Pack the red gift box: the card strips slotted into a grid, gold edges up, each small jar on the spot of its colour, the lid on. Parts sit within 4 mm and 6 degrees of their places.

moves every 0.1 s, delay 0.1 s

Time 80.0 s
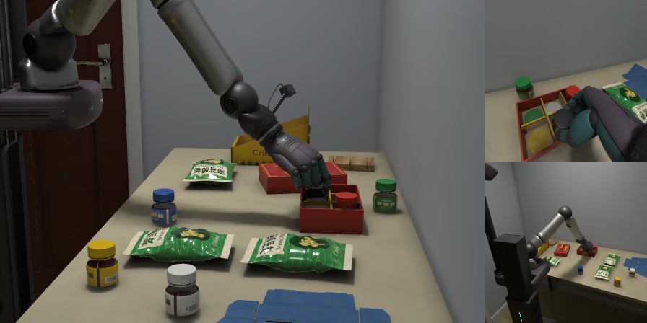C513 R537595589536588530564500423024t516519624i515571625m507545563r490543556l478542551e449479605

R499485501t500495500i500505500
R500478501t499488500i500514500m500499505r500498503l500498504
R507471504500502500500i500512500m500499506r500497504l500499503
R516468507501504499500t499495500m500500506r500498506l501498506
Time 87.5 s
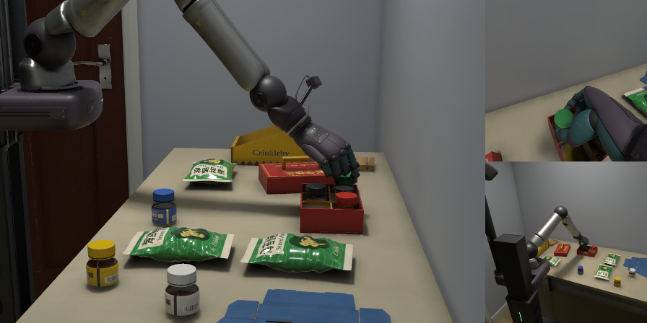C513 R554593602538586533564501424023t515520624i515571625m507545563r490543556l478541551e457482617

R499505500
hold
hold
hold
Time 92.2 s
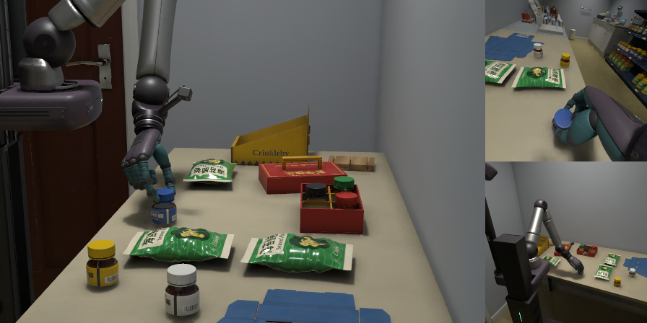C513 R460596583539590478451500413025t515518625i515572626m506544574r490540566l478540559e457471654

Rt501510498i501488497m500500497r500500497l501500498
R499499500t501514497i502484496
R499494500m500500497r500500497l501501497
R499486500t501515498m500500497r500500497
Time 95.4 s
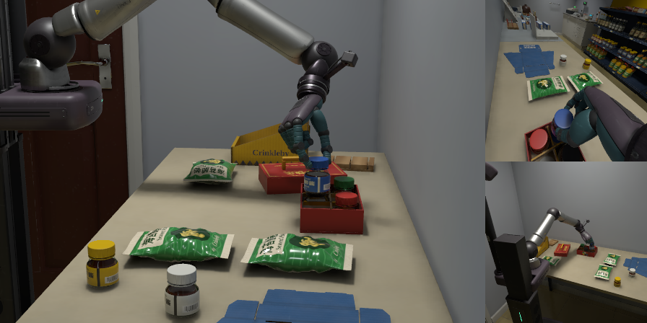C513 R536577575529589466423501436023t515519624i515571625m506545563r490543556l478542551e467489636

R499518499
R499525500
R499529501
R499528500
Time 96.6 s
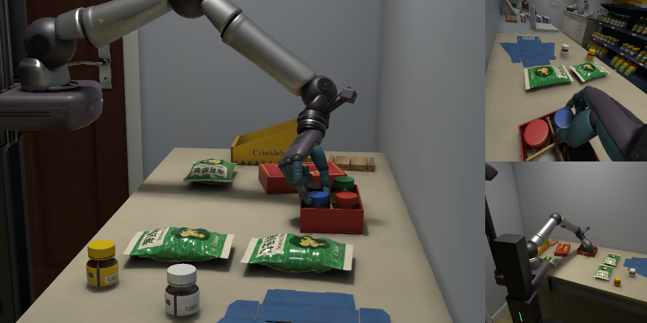C513 R536595574529589466423501436023t515519624i515571625m506545563r490543556l478542551e471499634

Rt501508499i501493499
R499498500t501500500i500499500
R499495500t500498500i500502500
R499492500t500496500i500504500
R499484500t500490500i500511500m500499503r500499502l500499501
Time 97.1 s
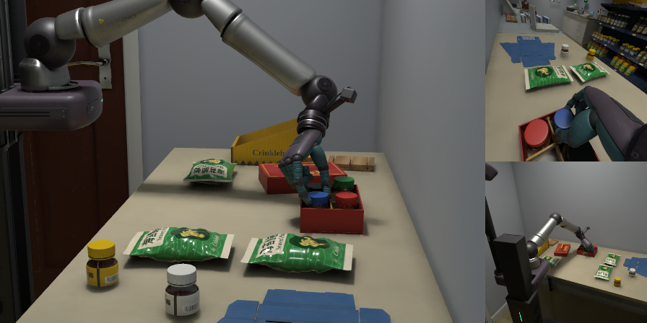C513 R536594574529589466423501436026t515518625i515572626m506545563r490543556l478542551e471499634

R497477499t500489500i500513500m500499506r500497503l501497503
R491470489500499500500t500493500i500509500m500500506r500498506l500499504e492478500
R483468477t500498500m500500506l500499503
R474474462499498499500m500500505r500500503l500499506
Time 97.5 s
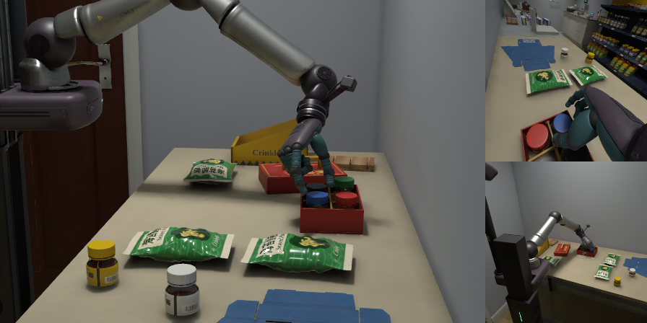C513 R535587573529589466424501436042t515507625i515585626m506544568r490540559l478540553e469494635

R468483453499497499500t500501500r500500502
R464491446m500500502r500500502
R462495445499497500500r500500502l501500501
R462497445499497500500m500500501r500500502e486489477
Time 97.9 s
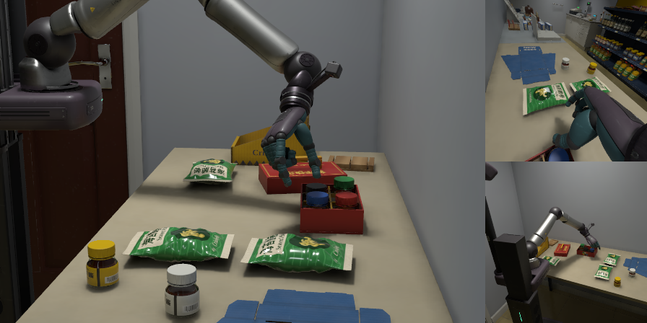C513 R526580559531589466426501433042t515508625i515585626m506544573r490540563l478539559e464485629

R462498445499496499500r500500502e486491478
R462498444499496499500e486494476
R462499445499497499500e486496474
R462499445499497499500e486498472
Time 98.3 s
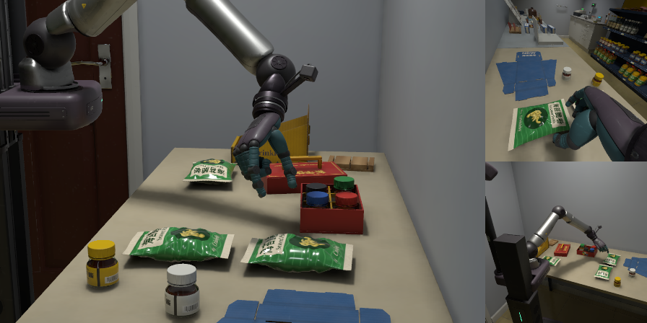C513 R513580539533588467429501430041t515508625i515585626m506544574r490540566l479539559e459482621

R462499445499497499500e485500471
R462499445499496499500e484502470
R462499445e483504469
R462499445499497499500e482506468
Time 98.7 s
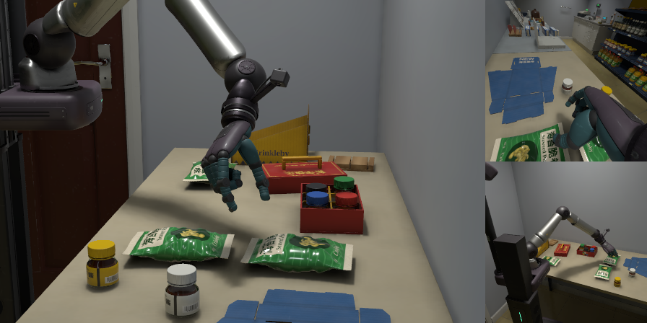C513 R500580520535588467431501427041t515508625i515585626m506544574r490540566l479539559e454481611

R462500445499497499500
R462502445499496499500
R463504447499496499500
R467509454
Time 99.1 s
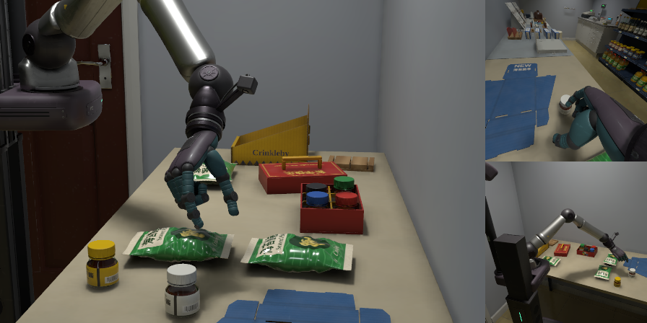C513 R488580500537587468434501425041t515508625i515585626m506544574r490540566l479539559e447484599

R473511462499498500500
R483514476
R490513487499499500500
R496509496
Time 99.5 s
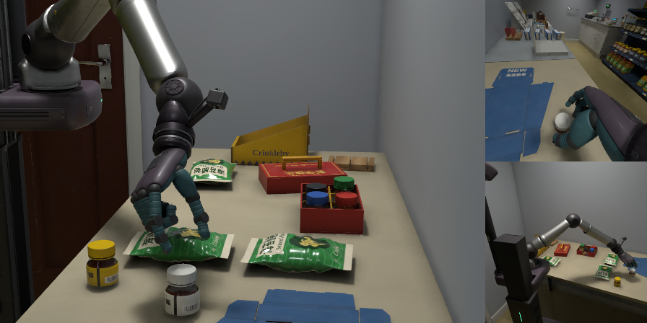C513 R478585485538587469437500423041t515508625i515585626m506544574r490540566l479539559e440490588

R497504499
hold
hold
hold
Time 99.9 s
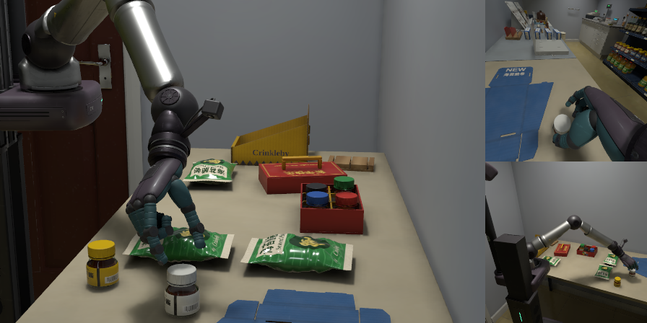C513 R477587484539587469437500422041t515508625i515585626m506544574r490540566l479539559e440491587

hold
hold
hold
R499498502
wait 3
R499507499t500504500i500496500
R499516498500500499500e506514497
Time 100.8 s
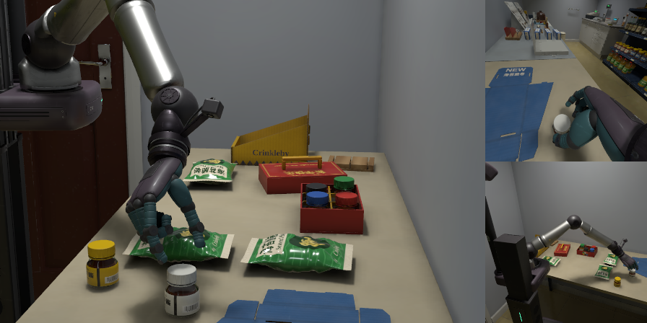C513 R477587484539587469437500422041t515508625i515585626m506544574r490540566l479539559e440491587

R499522498i500496500
R500521499t500503500i500496500
R500515500t500503500i500495500
R499509501t500503500i500495500
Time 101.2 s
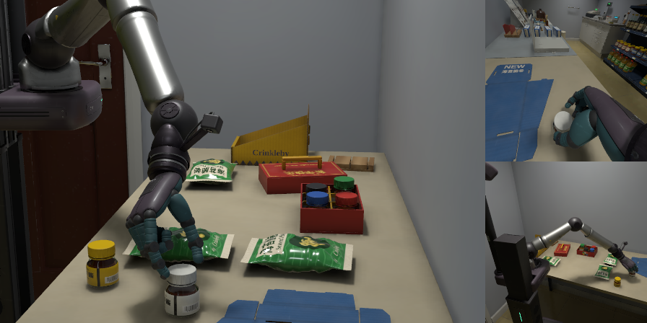C513 R477593483539587469437501422035t515512625i515581626m506544574r490540566l479539559e442496586

R499503501t500504500i500495500
Rt500504500i500494500
Rt500504500i500494500
Rt500504500i500494500
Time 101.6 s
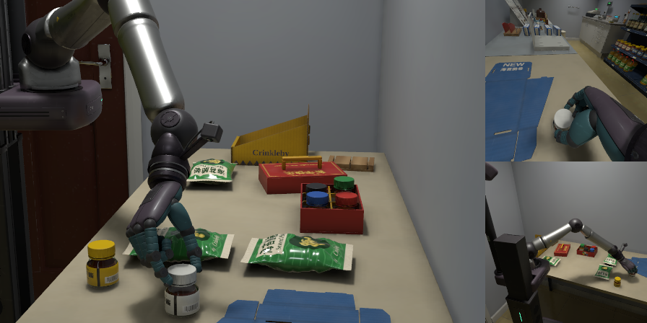C513 R477595483539586469437500422028t515516625i515574626m506544574r490540566l479539559e443498586

Rt500505500i500499500
Rt500504499i500495499
Rt501509498i501490497m500500498r500500498l500500499
Rt501514497i502484496m500500497r500500497l500500497
R499493501t501515497m500500497l501500497
R500486501m500500497r500500497
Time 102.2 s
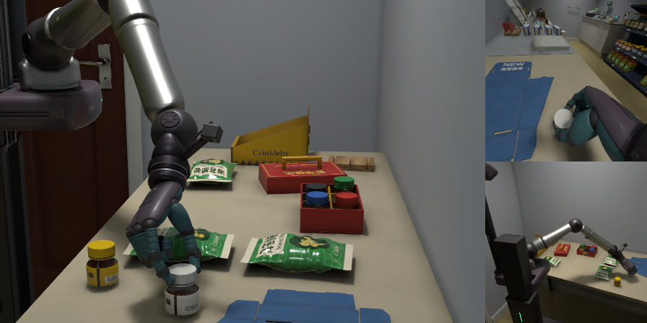C513 R477596483539587469437500422023t515519624i515570625m506544572r490540564l479539557e443498586

R500472501m500500497r500500497l501501498
R502461505500498500500m500500497l500500498
R510452517500493500500m500500497r500500497l500500498
R521451533500488500500m500500497l500500498e494456524
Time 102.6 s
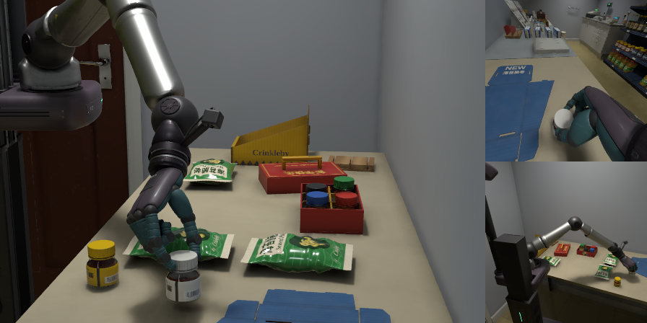C513 R478588484539587469437500422023t515519624i515570625m506544569r490540561l479540555e441493587

R533461547500482500500m500500497r500501497l500501498e500458531
R540473557500478500500
R542485560500476500500m500500497l500501498
R543492562500476500500m500501498r499501499
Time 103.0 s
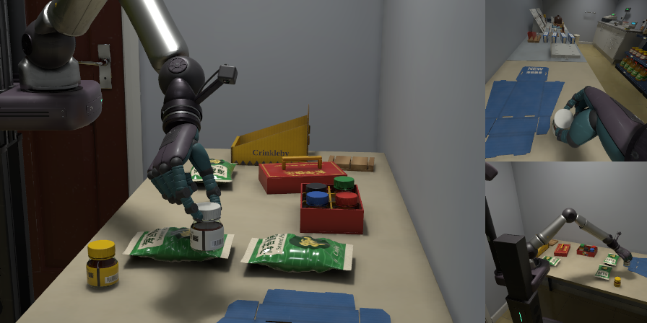C513 R488575498544587477453500412023t515519624i515570625m506544565r490541558l479540553e440478596

R543497562500476500500
R544498563500476500500
R544499563500476500500t502515498r500501499l500501499
R544498563500476500500
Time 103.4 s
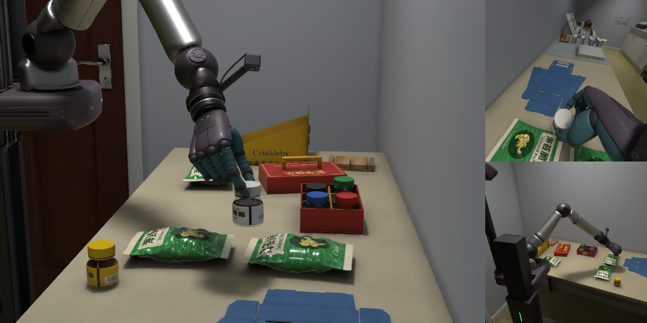C513 R503573520549587490480500402024t515519624i515570625m506545563r490541557l478541551e443472607

R544499563501476500500
R544498563500475500500
R544499562500475500500e505497514
R545499563500475500500e502499507
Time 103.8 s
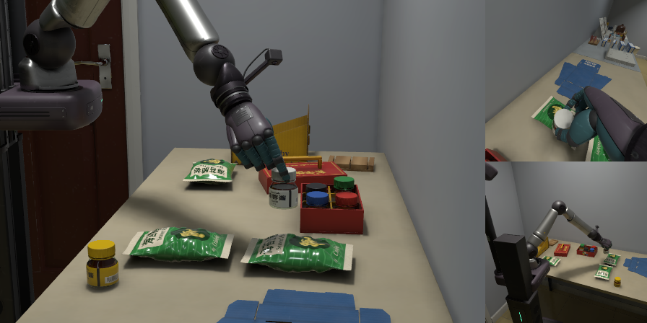C513 R519573542549587505509500400023t515519625i515571625m506545563r490542556l478542550e447469616

R545499562501476500500e496499495
R545499562501476499500e492502483
R544500561500477499500e487507468
R542501558500477499500e485515457
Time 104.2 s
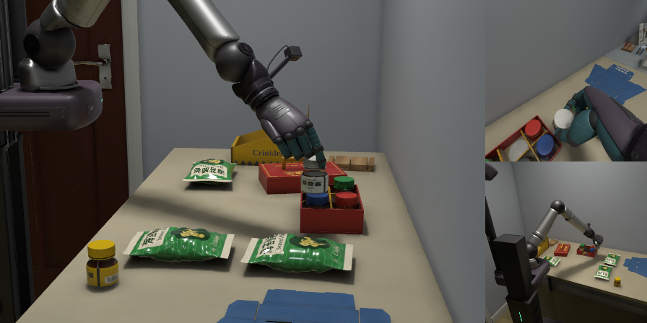C513 R537573567545587521541501409023t515519625i515571625m506545563r490542556l478542550e446469614

R536502550500480500500
R529503540500484500500
R519505528500489499500
R511506518500493499500
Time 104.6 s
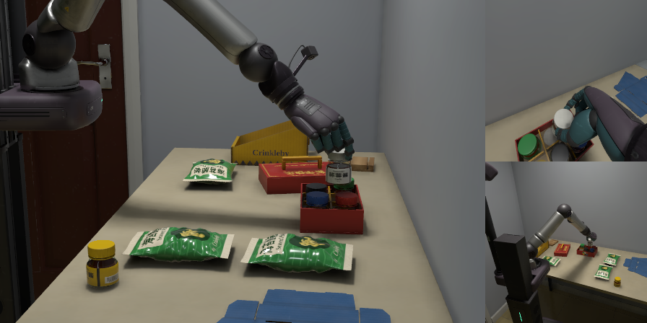C513 R548575583539587529559500419023t515519625i515571625m506545563r490542556l478542550e443475603

R505504509
hold
hold
hold
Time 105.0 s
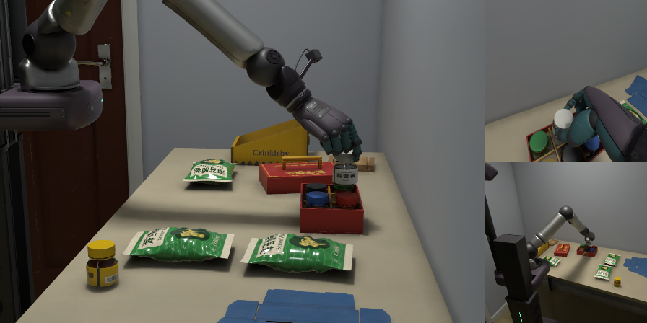C513 R552576587538587532564500423023t515519625i515571625m506545563r490542556l478542550e444477602

R500501501
R501504501
R500511501
R499519500
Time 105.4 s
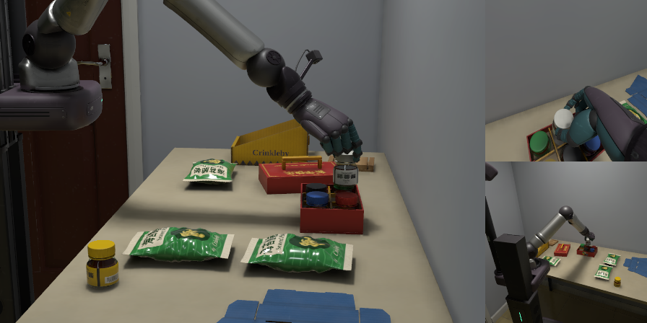C513 R552577587538587532564500423023t515519625i515571625m506545563r490542556l478542550e445478602

R499526500e530507535
R499529501e535512542
R500527500e532515537
R499523500e525516528
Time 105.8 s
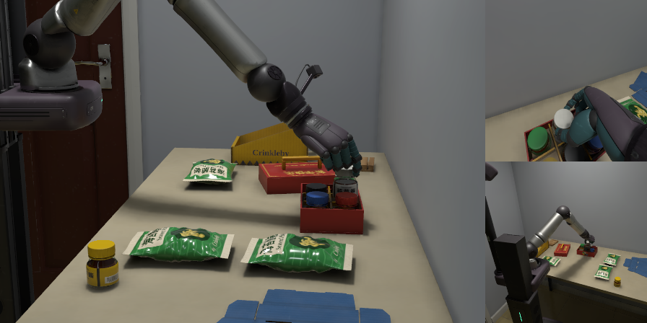C513 R552586587538587532564500423023t515519625i515571625m506545563r490542556l478542550e454480612

R499518500e517514517
R499513500e511511510
R499508500e507508506
R499505500e504505503
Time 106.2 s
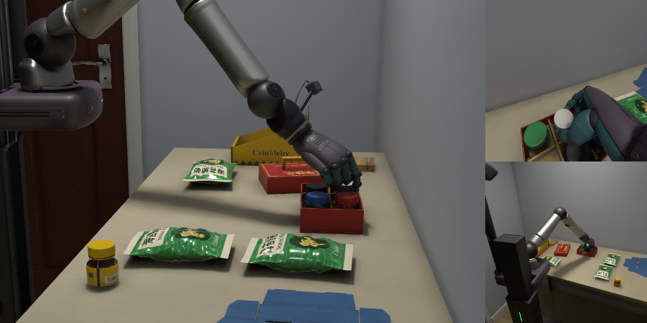C513 R552593587538587532564500423023t515519625i515571625m506545563r490542556l478542550e461485620

Re502503501
hold
hold
hold
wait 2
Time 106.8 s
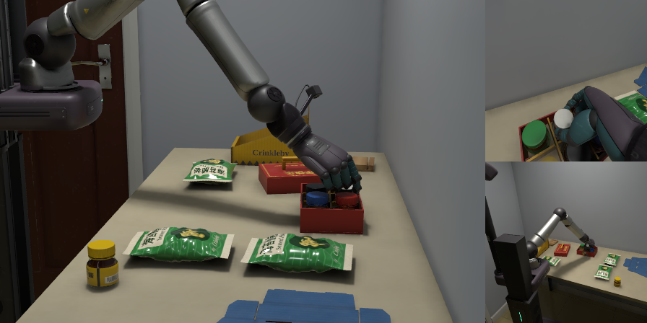C513 R552595587538587532564500423023t515519625i515571625m506545563r490542556l478542550e462486621

R498500500
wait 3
Rt501507499i501493499
R499499501t499500500i500499500
R499496501t500498500i500502500
R499492501t500496500i500504500
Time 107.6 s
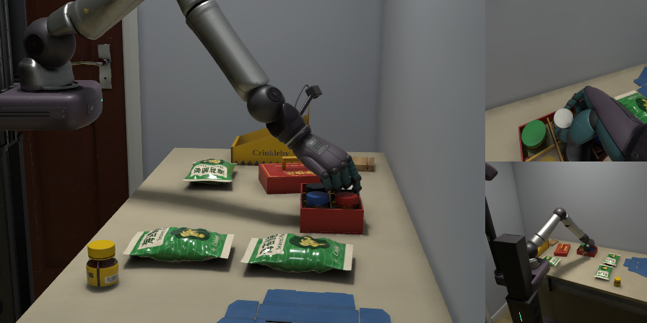C513 R552595587538587532564500423026t515518625i515572626m506545563r490542556l478542550e462486621

R499483500t500490500i500511500m500499503r500499502l500499501
R497475498500501500500t500490500i500514500m500499506r500497503l501498505
R485469490500505500500i500509500m500500506r500499506l500499504
R470468481500510500500t500498500m500500506r500499504l501498504
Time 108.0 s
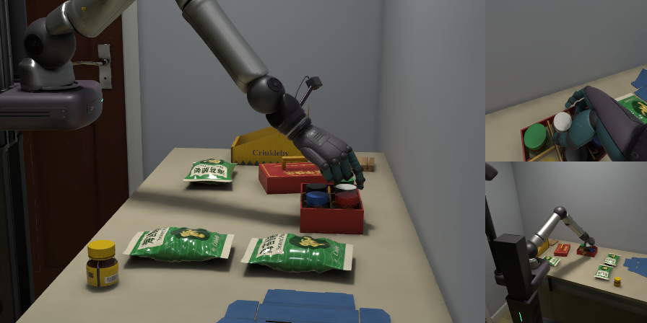C513 R552589587539587531564500423040t515509625i515585626m506544567r490540559l478540553e459483619

R453475470500516500500m500500505r500500503l501499504
R441483462500520500500r500500502l501499504
R433491456500523501500m500500502r500500502
R431494453500525501500r500500502
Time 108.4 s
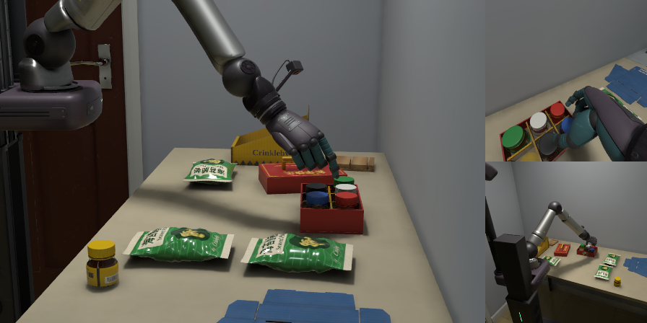C513 R536581576544587524548500412042t516508625i515586626m506544573r490540563l479539558e455473626

R430497452500525501500m500500501r500500502l500500501
R430499452500525500500r500500502e501498509
R430499453500525500500e500500503
R430499453499525501500e502503500
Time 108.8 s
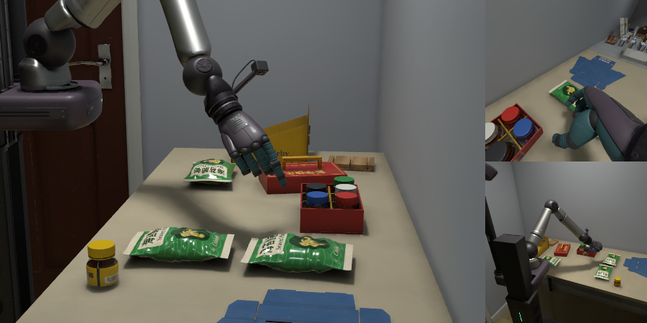C513 R509580556549587508516501401042t516508625i515586626m506544574r490540566l479539559e455470632

R431499453499525501500e504505497
R431500453500525501500e505508494
R431500453500525501500
R431500453500525501500
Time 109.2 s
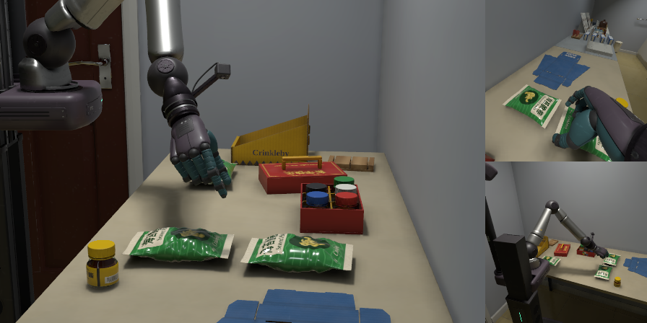C513 R485580539548587493486501401042t516508625i515586626m506544574r490540566l479539559e456472630

R432499453500525501500e499507478
R432499453500525500500e495506472
R433501454500525500500e492506467
R435504456500524501500e489507464
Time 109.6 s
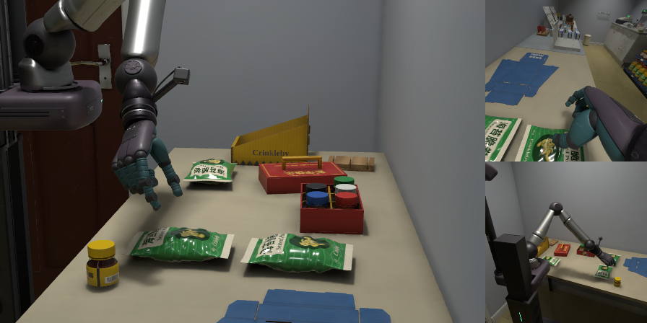C513 R465580524544588481460501408042t516508625i515586626m506544574r490540566l479539559e455474624

R443509462500520501500
R455513469500516501500
R471515480500511500500
R483514489
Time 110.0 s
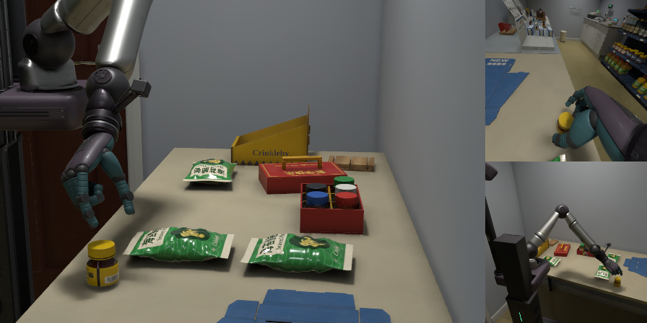C513 R445584510538588472439501421042t516508625i515586626m506544574r490540566l479539559e451478610

R492509496
R496504500499501500500
hold
hold
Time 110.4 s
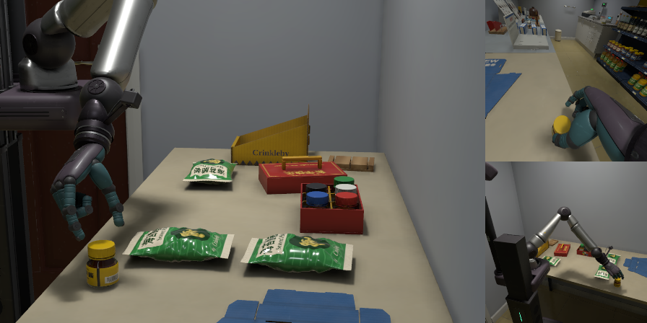C513 R443587508537588470437500422042t516508625i515586626m506544574r490540566l479539559e453482609

hold
R500507501t500503500i500496500
R500515501
R500520501i500496500
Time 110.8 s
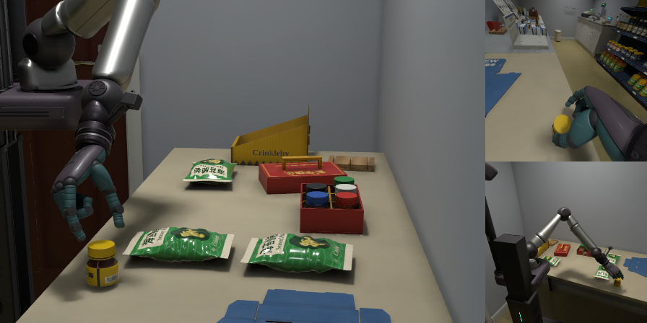C513 R443589509537588470437500422038t516510625i515583626m506544574r490540566l479539559e455484609

R500519500t500503500i500495500
R500515501i500495500
R499509501t500503500i500495500e508513502
Rt500503500i500495500e505508502
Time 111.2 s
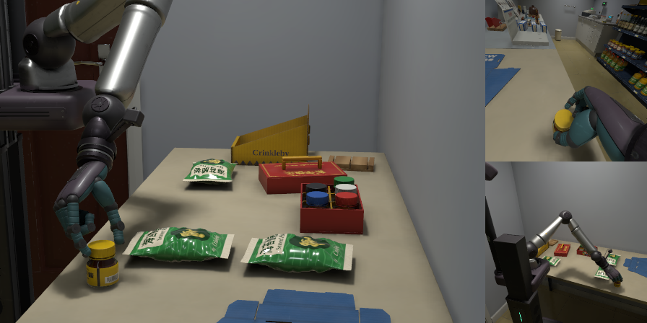C513 R444595509537588470437500422033t515513625i515577626m506544574r490540566l479539559e459491609

Rt500504500i500495500
Rt500504500i500494500
R500500501t500505500i500494500
Rt500505500i500500499
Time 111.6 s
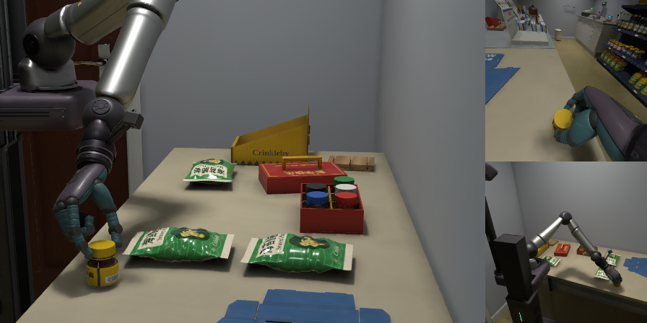C513 R443595509537588470437500422026t515517625i515572626m506544574r490540566l479539559e459492609

Rt500501499i500497499
Rt500506499i501492499m500500499r500500499l500500499
R499498500t500511498i501485497m500500497r500500497l501500497
R499493500t501514497i502484496
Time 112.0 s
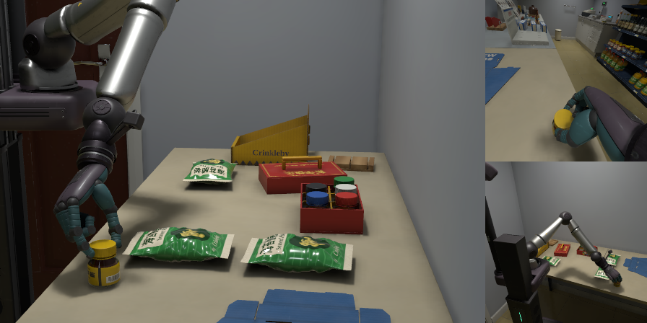C513 R444595509537588470437500422024t515518624i515570625m506544573r490540565l479539558e459492609

R499486501t501515497m500500497r500500497l501501497
R499472502500500500500t502516497m500500497r500500497l501500497
R502460505500499500500i501486497m500500497l500500498
R515452516500493500500m500500497r500500497l500500498
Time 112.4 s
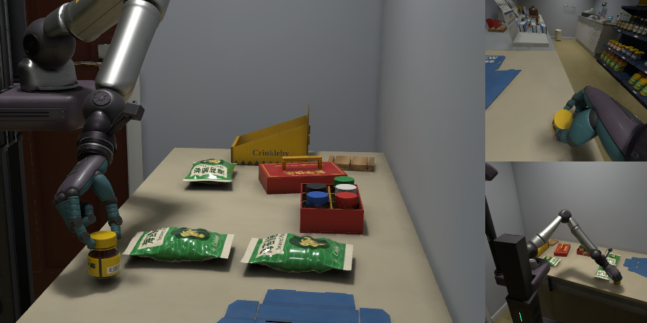C513 R444590509537588470437500422023t515518624i516570625m506544570r490540561l479539555e457488609

R529452531500487500500
R543462544500481500500i502485496m500500497r500501497l500501498
R551474552500479500500
R554487555500477500500m500500497l500501498e508488547
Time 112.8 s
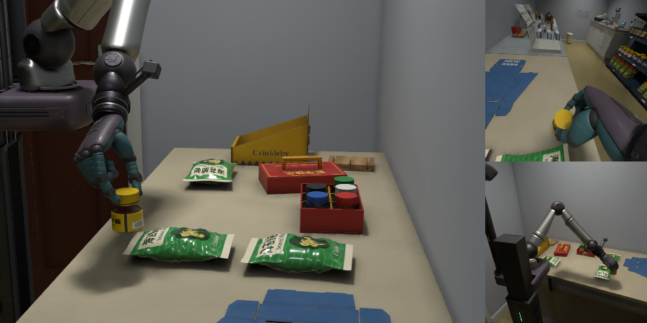C513 R455575520541588476450500413023t515519624i515570625m506544566r490540558l479540553e451472619

R556494556500476500500e510495545
R556498556500476500500m500501498r499501499l500501499e509498542
R556498556500476500500
R556498556500476500500
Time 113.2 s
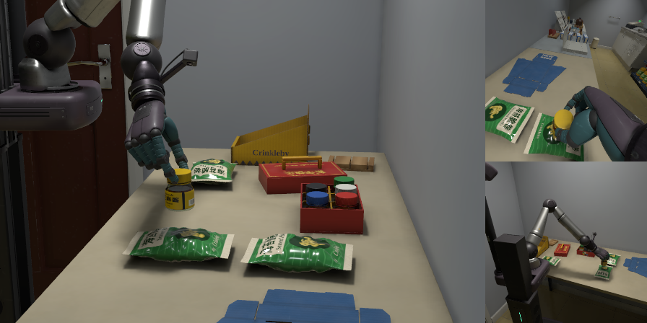C513 R475573540546588489477500403024t515519624i515570625m506545563r490541557l478541551e454469635

R556499556500475500500r500502499l500501500
R556499556501475499500
R556499556501476499500e498497523
R557499556501476499500e497496519
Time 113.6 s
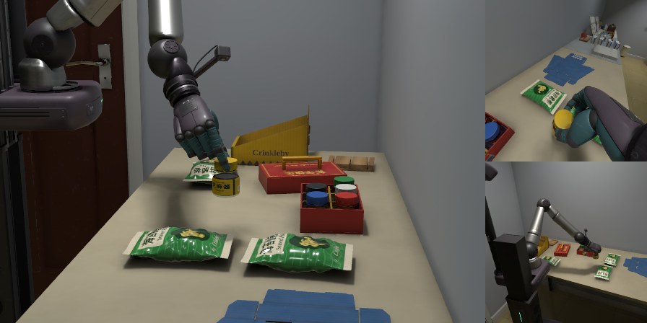C513 R494573560547588503506500400024t515519624i515570625m506545563r490543556l478542551e455468647

R557499556500476500500e497497515
R558499556500476500500e498499512
R557499556500476500500e499500508
R556500555500476500500e501502504
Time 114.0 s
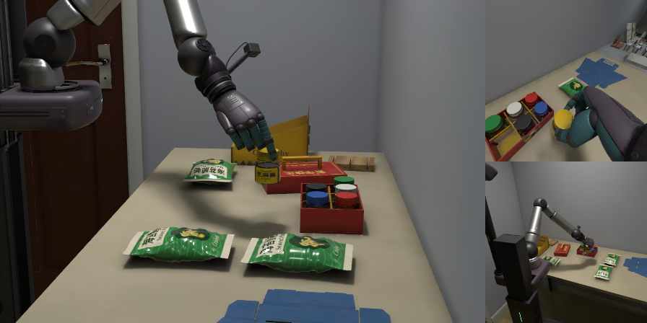C513 R517573582543588518538500407024t515519624i515570625m506545563r490543556l478542551e454467654

R554501553500477499500e504504501
R547503545500480499500e506507500
R537505537500484499500e508509500
R525506524501489500500e508510500
